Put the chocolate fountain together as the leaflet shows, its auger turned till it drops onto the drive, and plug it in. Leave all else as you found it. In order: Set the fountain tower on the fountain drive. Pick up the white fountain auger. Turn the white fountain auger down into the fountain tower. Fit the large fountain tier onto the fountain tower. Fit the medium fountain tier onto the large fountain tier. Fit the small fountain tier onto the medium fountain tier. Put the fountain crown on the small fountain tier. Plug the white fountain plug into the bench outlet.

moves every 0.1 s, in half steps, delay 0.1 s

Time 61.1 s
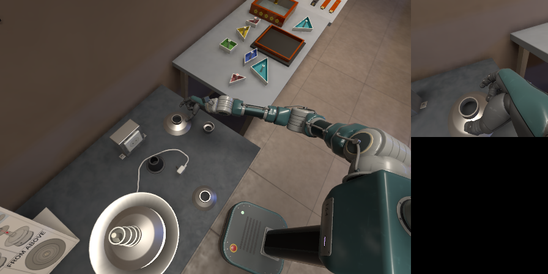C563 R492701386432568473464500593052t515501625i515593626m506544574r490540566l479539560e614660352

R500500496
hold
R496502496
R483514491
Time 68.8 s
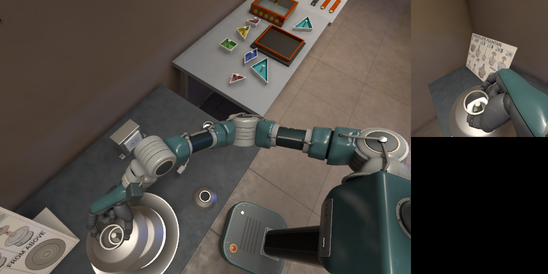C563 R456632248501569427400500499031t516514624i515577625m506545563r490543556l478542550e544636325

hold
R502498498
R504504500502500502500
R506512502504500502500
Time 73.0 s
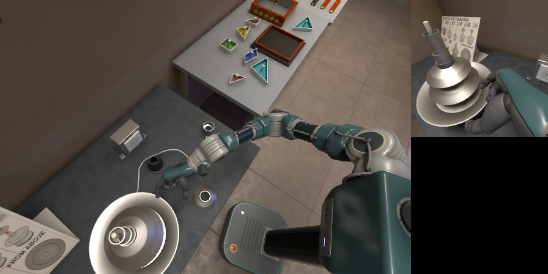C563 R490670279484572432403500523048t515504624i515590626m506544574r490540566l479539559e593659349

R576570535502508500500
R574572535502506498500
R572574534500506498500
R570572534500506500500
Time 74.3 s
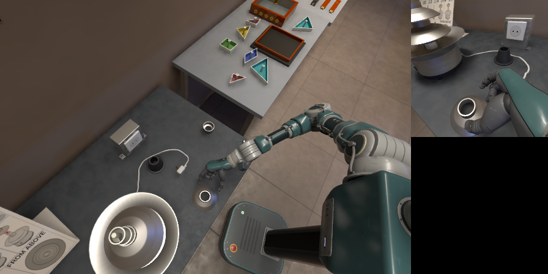C563 R521702296477573435406500533048t515504624i515590626m506544574r490540566l479539559e630655354

R488532469500502498500
R486544463
R488544465
R493540476502500500500
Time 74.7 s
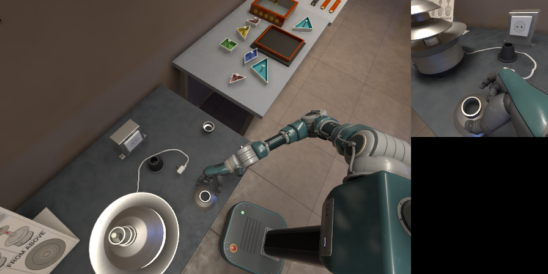C563 R519708291477573435406501533048t515504624i515590626m506544574r490540566l479539559e628662348

R497530486
R498516492
hold
hold
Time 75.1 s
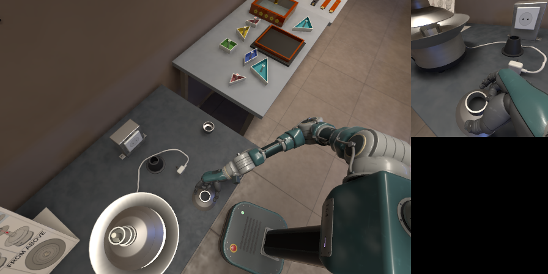C563 R518715287478573436406500533048t515504624i515590626m506544574r490540566l479539559e627666344

hold
Rt500505500i500496500
hold
Ri500496500
Rt500504500i500496500
Rt500504500i500496500
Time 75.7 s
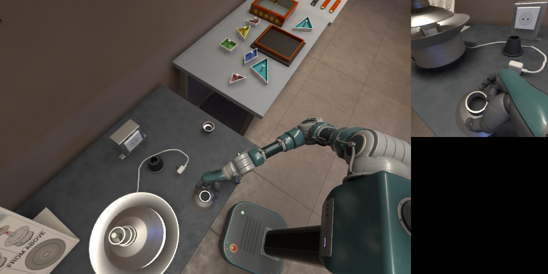C563 R518715287477573436406500534041t515508624i515586626m506544574r490540566l479539559e627666344

Rt500504500i500496500
Rt500504500i500495500
Rt500503500i500495500
Rt500503500i500495500
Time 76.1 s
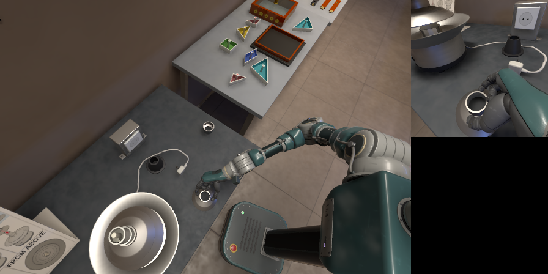C563 R518715287477573436406500534034t515513624i515580626m506544574r490540566l479539559e627666344

Rt500503500i500495500
Rt500504500i500495500
Rt500504500i500494500
Rt500499500i500499500
Rt501506499i501493499
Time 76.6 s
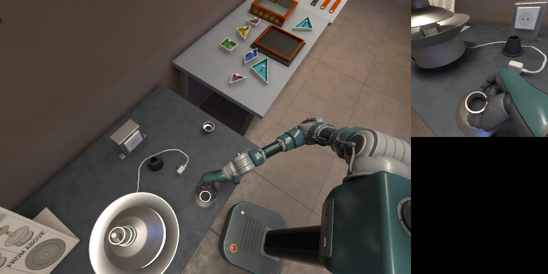C563 R518715287477573436406500534028t515516625i515575626m506544574r490540566l479539559e627666344

Rt501513498i502487497m500500497r500500497l500501498
Rt501518497i502483496l501500497
R500492498m500500497r500500497e497492510
R500476498t501519497i501483496m500500497r500500497l501501497
R500460500m500500497r500500497l501500497
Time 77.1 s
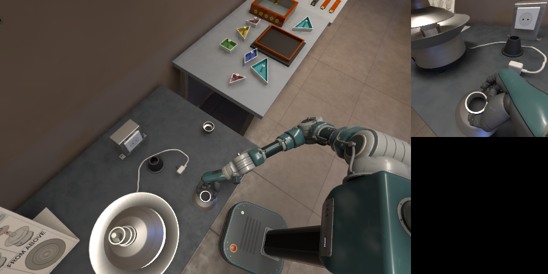C563 R518714287478573436406500534026t515517624i515573625m506544571r490540563l479539557e627665344

R500450498t502518497m500500497
R500452496m500500497r500500497l500500498
R500462496
R502478498m500500497r500501497l500501498
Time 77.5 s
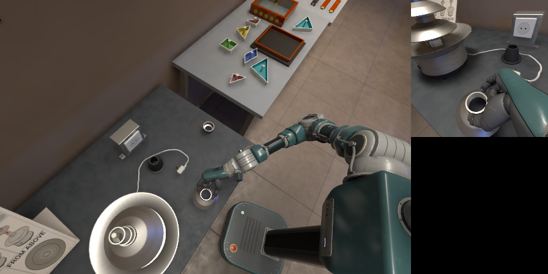C563 R518704287477574436406500534026t515517624i514573625m506544567r490540559l479539554e627663347

R500490498
hold
Rm500501498r499501499l500501499
hold
hold
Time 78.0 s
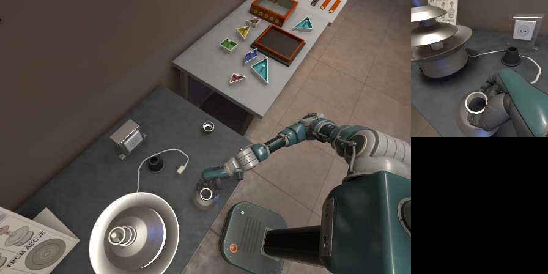C563 R518702287478573436406500534026t515517624i514573625m506544563r490541557l479541552e626663347

R490478493500498500500t501518496r500502499l500501499
R477456487500496500500
R461432478500492500500
R454418473500490500500
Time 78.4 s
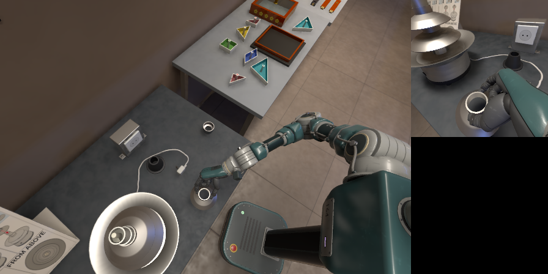C563 R513694285479573435405500531026t515517624i514573625m506545563r490543556l478542551e620663349

R450406471500490500500
R450404469500490500500
R448404469500490500500
R448404469500490500500e406478502
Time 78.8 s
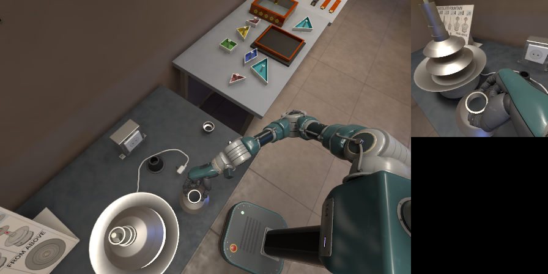C563 R503674279484573434403501523026t515517624i514573625m506545563r490543556l478542551e602661349

R448404471500490500500e404472500
R448404471500488502500e404468494
R448404469500488502500
R450404469500490500500
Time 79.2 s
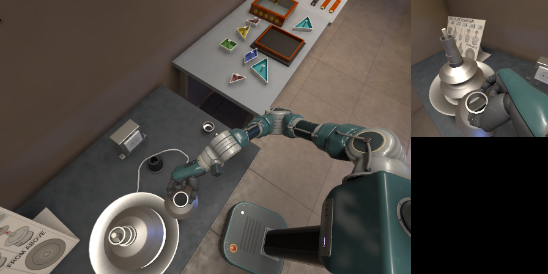C563 R493656274489573433401500516026t515517624i514573625m506545563r490543556l478542551e586657348

R450404469500490500500
R448404471500490500500t500518497
R448404471500490502500
R448406469500490502500
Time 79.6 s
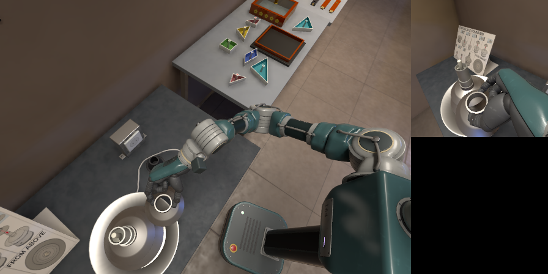C563 R482636267495573432400501509026t515517624i514573625m506545563r490543556l478542551e566647344

R446408467500490500500
R442416462500488500500
R431446450500482502500
R422480437500476502500
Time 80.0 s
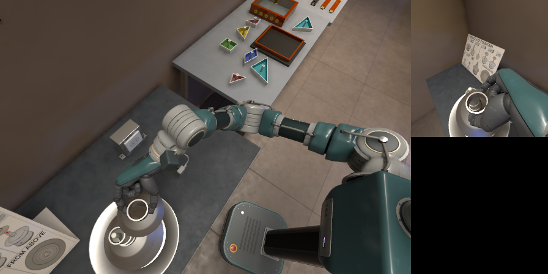C563 R470618260501573432400500499026t514517624i514573625m506545563r490543556l478542551e549634336

R428518439500476500500
R445542451500480500500
R470558472500488502500
R491560489
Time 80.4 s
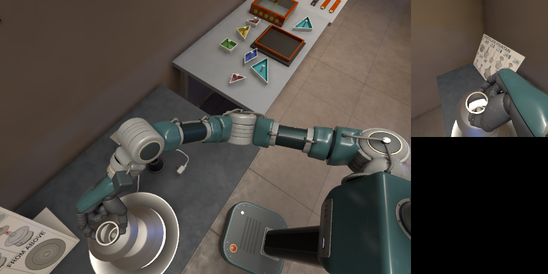C563 R456624248513573433402501482026t514517624i514573625m506545563r490543556l478542551e539629321

R502554498
R502542498
R502524498
hold
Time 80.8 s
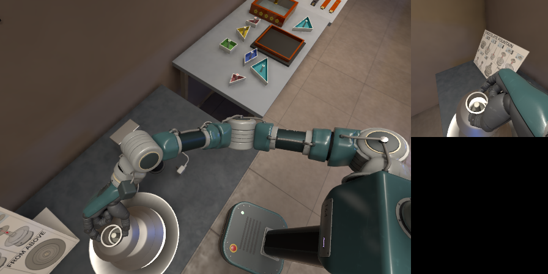C563 R456633248512573433402500482026t514517624i514573625m506545563r490543556l478542551e541633320

hold
hold
R504506498500500498500
R506514498500500496500
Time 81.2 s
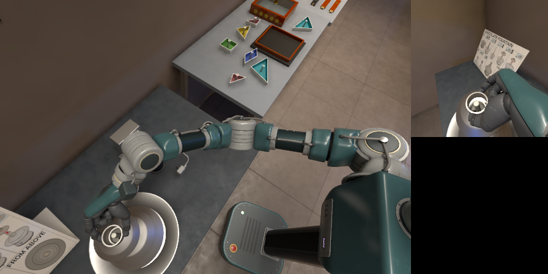C563 R456633248512573433402500482026t514517624i514573625m506545563r490543556l478542551e541634320

R506520498
R504524498
R502534498
R502542498
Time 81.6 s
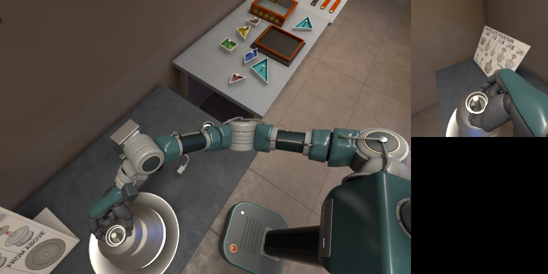C563 R456638249513573433402502482026t514517624i514573625m506545563r490543556l478542551e542636321

R502540498
R502532498e506510502
R502522498
R502516498
